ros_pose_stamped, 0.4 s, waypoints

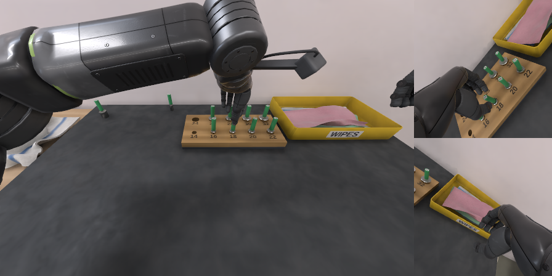R 521 -418 158, 0 0 -100, 100 -5 0, 31, tips 15 24 124, 21 70 125, 4 70 125, -13 71 122, -28 72 109. L 589 -82 91, 7 0 -100, -94 34 -6, 24, tips 16 -27 124, 21 -66 126, 4 -67 125, -13 -66 121, -28 -69 109. Base. Head 0 22. Camera 274 -2 304, 73 0 -68, 0 -100 0
right_pose: {position: {x: 0.5215, y: -0.4181, z: 0.1583}, orientation: {x: 0.724, y: 0.690, z: 0.001, w: 0.000}}
right_gripper: {position: 0.0314}
right_thumb: {thumb_x: 0.0148, thumb_y: 0.0236, thumb_z: 0.1243}
right_index: {index_x: 0.0211, index_y: 0.0698, index_z: 0.1253}
right_middle: {middle_x: 0.0040, middle_y: 0.0702, middle_z: 0.1251}
right_ring: {ring_x: -0.0129, ring_y: 0.0707, ring_z: 0.1219}
right_little: {little_x: -0.0280, little_y: 0.0721, little_z: 0.1092}
left_pose: {position: {x: 0.5888, y: -0.0816, z: 0.0912}, orientation: {x: -0.576, y: 0.817, z: -0.018, w: 0.027}}
left_gripper: {position: 0.0241}
left_thumb: {thumb_x: 0.0156, thumb_y: -0.0272, thumb_z: 0.1240}
left_index: {index_x: 0.0213, index_y: -0.0658, index_z: 0.1256}
left_middle: {middle_x: 0.0039, middle_y: -0.0668, middle_z: 0.1253}
left_ring: {ring_x: -0.0127, ring_y: -0.0664, ring_z: 0.1212}
left_little: {little_x: -0.0276, little_y: -0.0688, little_z: 0.1094}
base: {forward: 0.0000, left: 0.0000, turn_left: 0.000}
head: {pan: 0.001, tilt: 0.380}

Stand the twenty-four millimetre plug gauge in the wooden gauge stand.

right_pose: {position: {x: 0.5216, y: -0.4182, z: 0.1583}, orientation: {x: 0.724, y: 0.690, z: 0.001, w: 0.000}}
right_gripper: {position: 0.0312}
right_thumb: {thumb_x: 0.0149, thumb_y: 0.0234, thumb_z: 0.1243}
right_index: {index_x: 0.0211, index_y: 0.0699, index_z: 0.1252}
right_middle: {middle_x: 0.0041, middle_y: 0.0695, middle_z: 0.1250}
right_ring: {ring_x: -0.0129, ring_y: 0.0708, ring_z: 0.1219}
right_little: {little_x: -0.0279, little_y: 0.0723, little_z: 0.1092}
left_pose: {position: {x: 0.5892, y: -0.0817, z: 0.1068}, orientation: {x: -0.576, y: 0.817, z: -0.018, w: 0.027}}
left_index: {index_x: 0.0213, index_y: -0.0657, index_z: 0.1257}
left_middle: {middle_x: 0.0039, middle_y: -0.0667, middle_z: 0.1253}
left_little: {little_x: -0.0275, little_y: -0.0684, little_z: 0.1088}
base: {forward: -0.0001, left: 0.0000, turn_left: 0.000}
head: {pan: 0.000, tilt: 0.382}
